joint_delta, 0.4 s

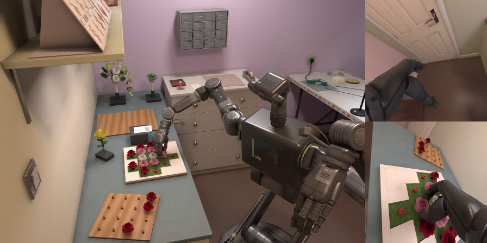R joints 81 125 -95 107 131 -43 -61, 246 -561 60, 2 1 -100, 94 34 2, 30, tips 14 22 123, 23 66 125, 6 68 125, -10 40 63, -21 39 57. L joints 115 57 -48 99 81 -115 36, 451 333 419, 0 0 -100, -100 0 0, 96, tips 15 12 123, 21 -106 124, 4 -106 125, -13 -107 122, -28 -104 102. Torso joints 180. Base. Camera 1027 518 973, -58 -66 -48, -75 67 -3

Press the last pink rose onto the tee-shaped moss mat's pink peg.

R497508511506499488505485t502510499i500497500m500496500r500501499l500501499 L503500501499501498499500 T499 B500500500
